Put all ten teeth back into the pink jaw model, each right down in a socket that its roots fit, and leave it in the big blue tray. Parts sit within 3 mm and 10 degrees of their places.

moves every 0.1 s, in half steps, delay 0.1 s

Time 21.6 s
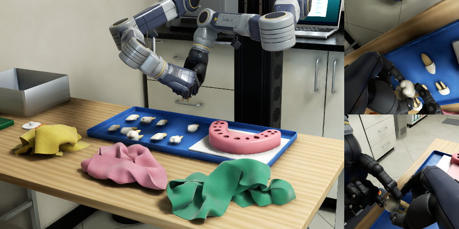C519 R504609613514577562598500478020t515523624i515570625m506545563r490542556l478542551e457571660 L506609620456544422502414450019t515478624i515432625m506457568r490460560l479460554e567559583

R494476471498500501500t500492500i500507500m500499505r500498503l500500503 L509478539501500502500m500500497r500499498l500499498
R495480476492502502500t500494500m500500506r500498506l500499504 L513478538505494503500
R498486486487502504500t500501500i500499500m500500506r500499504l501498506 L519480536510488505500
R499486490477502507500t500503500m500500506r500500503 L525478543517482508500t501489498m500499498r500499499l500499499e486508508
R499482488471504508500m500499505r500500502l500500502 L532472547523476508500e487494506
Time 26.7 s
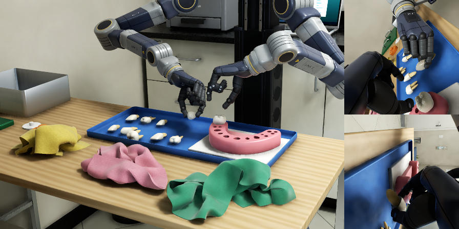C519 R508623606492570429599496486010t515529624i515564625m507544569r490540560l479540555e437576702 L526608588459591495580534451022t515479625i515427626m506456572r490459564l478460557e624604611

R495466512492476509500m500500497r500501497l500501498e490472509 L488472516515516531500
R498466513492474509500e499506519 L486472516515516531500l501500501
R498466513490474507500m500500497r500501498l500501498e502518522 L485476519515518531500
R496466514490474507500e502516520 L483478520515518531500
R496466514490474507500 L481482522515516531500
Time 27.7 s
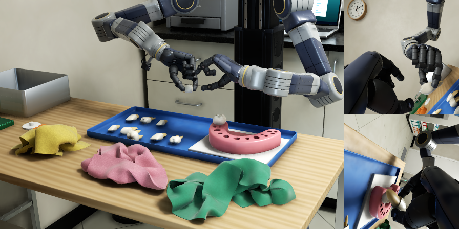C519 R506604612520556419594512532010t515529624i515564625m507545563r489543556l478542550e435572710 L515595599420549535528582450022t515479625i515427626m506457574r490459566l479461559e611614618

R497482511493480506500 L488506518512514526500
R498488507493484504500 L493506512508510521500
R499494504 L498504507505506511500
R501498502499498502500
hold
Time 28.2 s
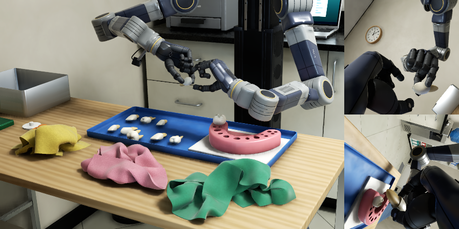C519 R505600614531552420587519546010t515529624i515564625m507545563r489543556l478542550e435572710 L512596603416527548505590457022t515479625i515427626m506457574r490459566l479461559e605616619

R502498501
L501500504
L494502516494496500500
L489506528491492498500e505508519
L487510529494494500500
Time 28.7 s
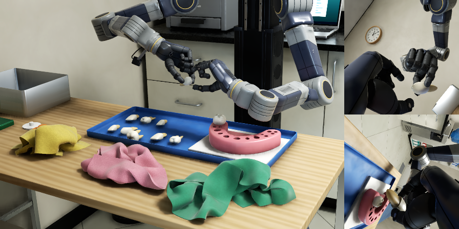C519 R505600614530552420587520546010t515529624i515564625m507545563r489543556l478542550e435572709 L512596604416528547505589455022t515479625i515427626m506457574r490459566l479461559e605616620

L488512524t500498500i500502500
L489510520t500494499i500506499m500500499r500500499
L492508515t500496500i500504500m499500500r500501500
L495506512t500496499i500503499
L496504509t501493499i501506499m500500498r500500498l500500499
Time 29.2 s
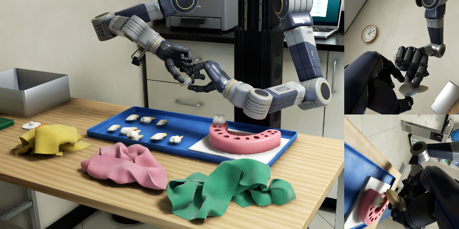C519 R505600614530552420587520546010t515529624i515564625m507545563r489543556l478542550e435572709 L508599610415529544506588453016t515475624i515431625m506457574r490460565l479461559e605618624

Lt500499500i500502500m501500500r500499500l500501500
Lt500496499i500505499m500500499r500500499l500500499
Lt500493498i500507498m500500497r500500497l500500497
Lt500490498i501509498l501500497
Rt501509498i501492498 Lm500500497r500500497l501499497
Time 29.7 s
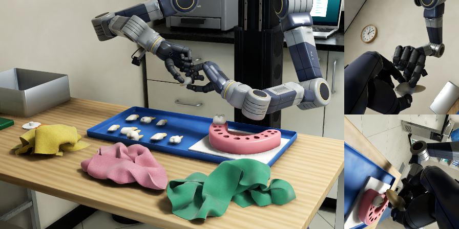C519 R505600614530552420587520546010t515529624i515564625m507545563r489543556l478542550e435572709 L507600611415530544506588453010t515471623i515436624m506457572r490460564l479461558e604619625

R499498504t500503499i500497499 Li501508498m500500497r500500497l501499498
R498498507t500499500i500501500 L502498499t501491498i501509498m500500497l500499498
R496496514t500498500i500502500 L507494494t501491498m500500497r500499497l500500498
R493492521502500499500t500497500i500503500 L513488486498500499500m500500497r500499497l500500498
R489490520505506496500t500496500i500504500 L514484484495502497500
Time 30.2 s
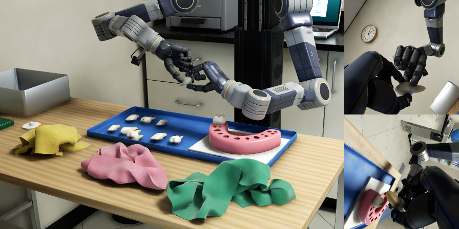C519 R504600616530552420587520546013t515528624i515565625m507545563r489543556l478542550e435572711 L508599610415529544506588453009t515470624i515436625m506457567r490460559l479460554e604618625

R484492517509512495500t500501500i500499500m500499505r500498504l501498503 L512480484488504495500t501490497i502510497m500499497r500499498l500499498
R473498506515518494500t500502500i500499500m500498507l500499503e495484518 L513478480481506493500
R463502494519524493500m500498508r500498507l501498506e495480510 L515476473476508490500
R460506482520528490500m499500504r500500504l500499503e496480499 L517476466476508488500i501510497m500499499r499499499l500499499
R460510476522528490500m499501504r500500502l501498503e495482491 L519478463474508489500
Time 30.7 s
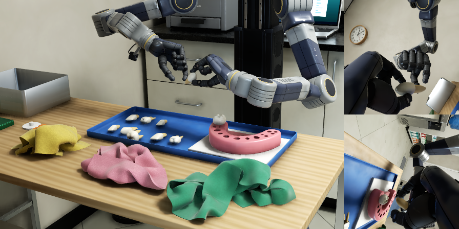C519 R497599618522559423593511535013t515527624i515567625m507543569r490541560l478540554e434569716 L511594604419540543509581442009t515470624i516437625m506456563r490458556l478459551e606613614

R461514472522528490500m500501503r500500502l501499503 L519482463474508489500
R464514469522528490500 L518484462474508489500e507448444
R466514468522526490500r500500502 L518486460476506488500
R465514466521526492500m500500501r500500502l500500501 L518490460473506487500
R465516466521528492500 L518494460473508487500
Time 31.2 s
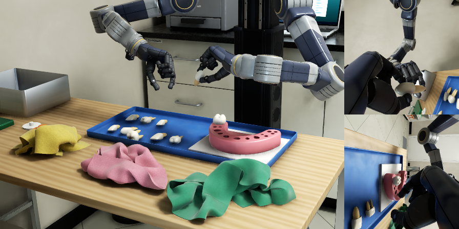C519 R486603610510573433599496511013t515527624i515567625m507543573r490541564l479539559e433565712 L516590593427558536513563423010t515470624i516437625m506455562r490458556l478458551e608600599

R465516466521528492500r500499501e498480470 L518496462474508489500
R467518466520528490500e499480467 L518500462474508489500
R467518466520528490500 L516502462474508489500
R469520465522528490500 L516508462474508489500
R469522465523528491500 L515514465474508489500
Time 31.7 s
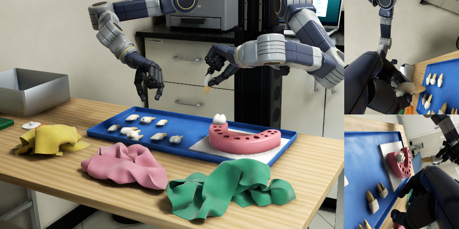C519 R477608602502584446598489486013t515527624i515567625m507543574r490540566l478539559e433561704 L521591582436572526513543411010t515470624i516437625m506455562r490458556l478458551e607588590

R469524465521528492500e506490457 L514522469475508486500
R472526466520528490500e507490460 L511528474473508487500
R478528473520526490500 L508530483474508489500
R483526478521526492500 L504530493474508489500e500482492
R488522487517524493500 L501524498478506490500
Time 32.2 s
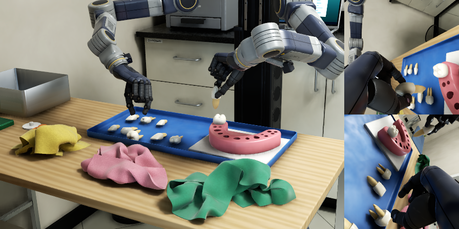C519 R468616592499594467589486456013t515527624i515567625m507543574r490540566l478539559e435559693 L525598572448585510508517402010t515470624i516437625m506455562r490458556l478458551e606580586

R494516493513518494500 L501516502483504492500
L501508504491502496500
R501502502502502499500
L501498502
hold
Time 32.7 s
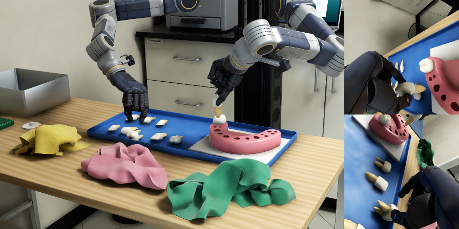C519 R467621590499597477581487443013t515527624i515567625m507543574r490540566l478539559e436558689 L525602572453588501505504400010t515470624i516437625m506455562r490458556l478458551e607579585

R501500502 L501502502500502500500
R501514504498500501500 L499522502502504501500
R501530504 L499544502505506503500
R501534504 L499550502
R500528500t500502500i500497500e505516495 L501546502
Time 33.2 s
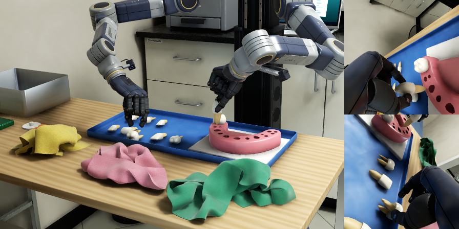C519 R467625590499597476581487443013t515527624i515567625m507543574r490540566l478539559e436560689 L525609572452588504502506400010t515470624i516437625m506455562r490458556l478458551e605581586

R501524502t501504499i501496499e504512493 L501540504500502500500e499510504
R501518504t500503500i500497500e504512493 L503534503
R501512502t500504500i500496500e504512499 L502528501
R502508501e503508497 L501524502
R502504501t500503500i500495500e503504495 L499516502
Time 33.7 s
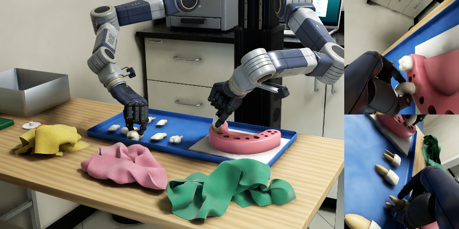C519 R466631590499597476581487443007t515532624i515563625m507543574r490540566l478539559e437564689 L525619572452588505501506400010t515470624i516437625m506455562r490458556l478458551e605585588

Rt500503500i501495500e501502498 L501508502t501493498i501507498
Rt500503500i501495500 Lt500497500i500502500
R501496502t500504500i501495500 L501494502t500501500i500499500
R499490502t500501500i500498500 L501482502t500502500i500498500
R501482502t500505498i500495498m500500499r500500499l500501499 L501470502t500499500i500501500
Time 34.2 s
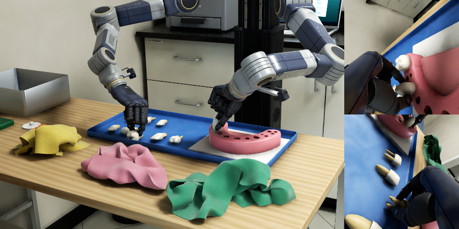C519 R467631590499597476581487443001t515534625i516558626m507543574r490540566l478539559e437564689 L525620572452588505501506400012t515471624i516435625m506455562r490458556l478458551e605585588

R503474503496494499500t501509497i501490496m500500497r500500497l501501498 L499468504506496498500t500501500i500499500
R507468509491486498500t501511496i502489496l501501497 L499470504512494499500t500506500i500495500m500500501r500500501l500500501
R510464514487478498500t501512496m500500497r500500497 L496468507520490496500t500514500i500486500m500501505r500500503l500502504
R518464520482474497500m500500497r500500497l501500498e497510518 L493466512527488494500t500512500i500488500m500502507r500501504l500501503
R528466525482472495500t501510497m500500497l500500498 L487466520531486493500m500502508r500502507l501501504
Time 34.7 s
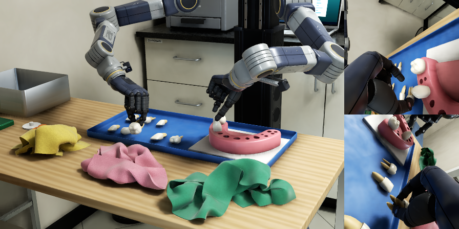C519 R468623591504595469587482455000t515536624i516557625m507543571r490540562l479540556e436564691 L524611573453588512507518402025t515481624i515426625m506456566r490458558l478459553e604584587

R534468530482472495500m500500497r500500497l500500498 L485468527531486493500t500502500m500500506r500500504
R538472533482472497500 L484474532531486493500m500500504r500500504l501502504
R539478535482472497500m500500497r500501497l500501498 L483478536531486493500e493512506
R541482536484472494500 L481482537531484493500m500500502r500501503l501501503e498516509
R541486536484472494500m500500497r500501498l500501498 L482488538531484493500e498524513
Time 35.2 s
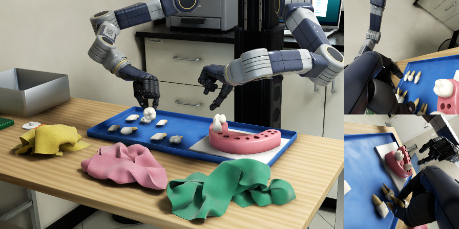C519 R478615599517588456595473483000t515536624i516556625m507544566r490540558l478540553e435569698 L520604581456584532522545413031t515485624i516421625m506457573r490459564l479461558e601586588

R541488536482472497500 L480490539531486493500l500500501e496528516
R543490535482470497500e505520509 L480492539531486493500e499530519
R543492535482470495500m500501498r500501499l500501499e506520507 L480496541532486495500e502532522
R543494535482472495500e508522506 L482498540532486495500
R543494535484472496500e507522504 L482502540531486493500
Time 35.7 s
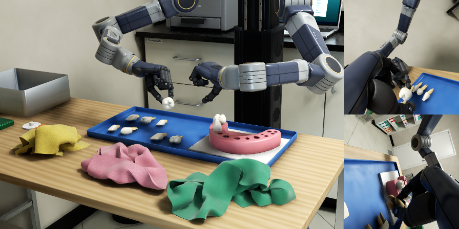C519 R490612608534579449594469514000t515536624i516556625m507544563r490542557l478542551e437575703 L514602592456574550536566434031t515485624i516421625m506457575r490460566l478461559e602593592

R543496535484472496500r500501499e508522500 L482504540531484493500
R538498531482472497500e510520497 L485508535531484493500
R533498528482472497500e509518493 L488510530529486494500
R527500521486476496500e507514490 L493510525526488495500
R518500513489482497500 L497508518520490496500
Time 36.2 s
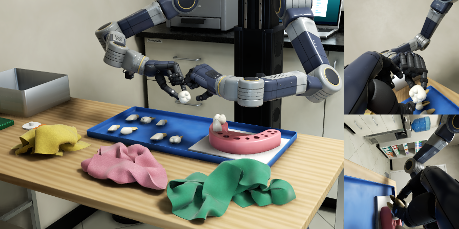C519 R501612617550569448586470542000t515536624i516556625m507545563r490543556l478542551e439580704 L510603602453561564548578461031t515485624i516421625m506457575r490460566l478461559e604603601

R508498506494490500500 L498504509512494499500
R503500503 L501500504504498499500
hold
hold
R501500504492508494500 L504494491493496506500
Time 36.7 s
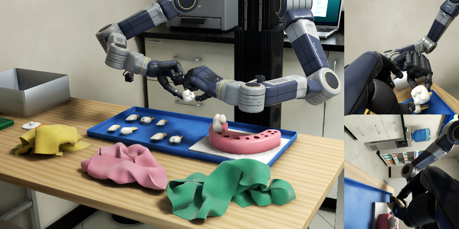C519 R503612618554567448582471549000t515536624i516556625m507545563r490543556l478542551e439582702 L509604604451557566551580469031t515485624i516421625m506457575r490460566l478461559e605607605

R504500505483516490500 L503492482487492512500
R504500507478520488500 L501498498484488517500
R502500508476520488500 L499506517482488518500
R502500506486514494500 L501506516489492512500
Re503504510 L500502508495496505500
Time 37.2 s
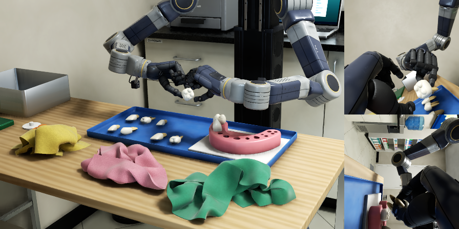C519 R503611618550552431586471541000t515536624i516556625m507545563r490543556l478542551e444592714 L509604603439558554544582463031t515485624i516421625m506457575r490460566l478461559e606609609

R502500499500500500500
hold
L501502504
R501498502 L502510514505498505500
L501518525510496507500
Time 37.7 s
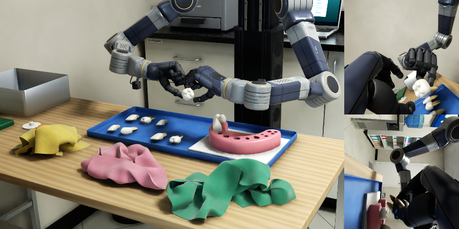C519 R503611618550551430587471541000t515536624i516556625m507545563r490543556l478542551e445592715 L508605603437557553543582463031t515485624i516421625m506457575r490460566l478461559e607611611

L499518527
L497514526502498501500
Rt502510497 L496510522t500495500i500504500m500500499r500500499
L497508518t500497500i500503500m499500500r501500500
L498506513t500497500r501500500
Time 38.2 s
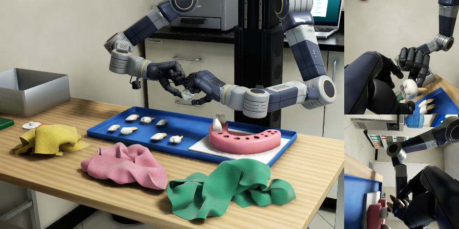C519 R503611618550551430587471541000t515536624i516556625m507545563r490543556l478542551e445592715 L507609610434552555541585468028t515483624i516423625m506457574r490460566l478461559e606616619

L498504509t500493499i500506499m500500498r500500499l501499499
Lt500499500i500501500m501500500r499500500l501500500
Lt500495500i500505500m501500499r499500499l500500499
Lt500500501i500500501m500500501r500500501l500500501
Lt500495499i500505499m500500499r500500499l500500499
Lt500496500i500504500m500500501r500500501l500500501
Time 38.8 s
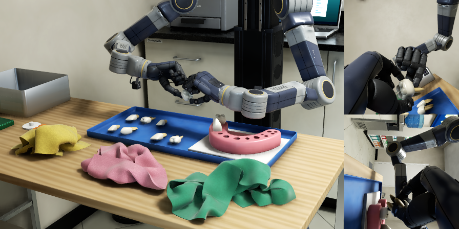C519 R503611618550551430587471541000t516536624i516556625m507545563r490543556l478542551e445592715 L507610611434552555541585468020t515478624i516428625m506457573r490460565l479461559e606616621

Lt500499500
Lt500498500i500502500
Lt500493499i500506499m500500498r500500498l501500498
Rt501508498i501492497 Lt501489498i501510498m500500497r500500497
R501498504t500503499i500497499 Lm500500497r500500497l501499497
